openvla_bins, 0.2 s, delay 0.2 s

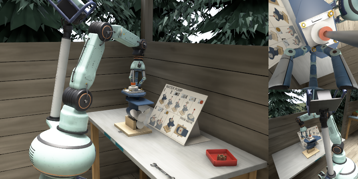R 15 -31 1741, -7 100 -1, -91 -6 42, 19, tips 0 -18 146, 15 9 146, -15 9 146. Base. Camera 1313, 0 -98 -20

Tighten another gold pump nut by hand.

127 131 128 139 47 124 35 128 128 128 128 128 128 128 128 128 128 128 128
